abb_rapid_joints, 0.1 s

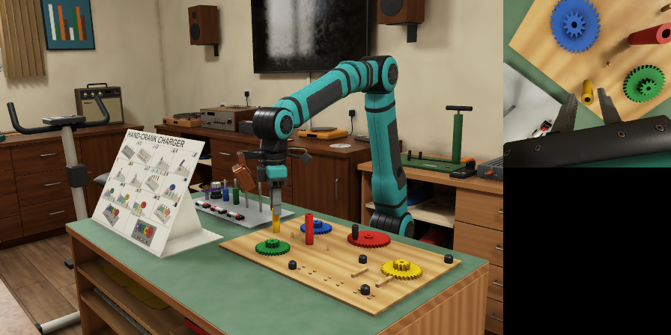R joints -11 9 96 0 75 41, 728 129 75, 0 0 -100, 50 87 0, 34. Camera 1467 1043 446, -58 -79 -22, -80 60 -4
MoveAbsJ [-10.9,8.8,96.3,0.1,74.7,41.0], vmax, fine, tool0;
g_MoveTo 34.3;

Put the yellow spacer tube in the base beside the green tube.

MoveAbsJ [-11.0,9.0,97.4,0.1,73.3,41.0], vmax, fine, tool0;
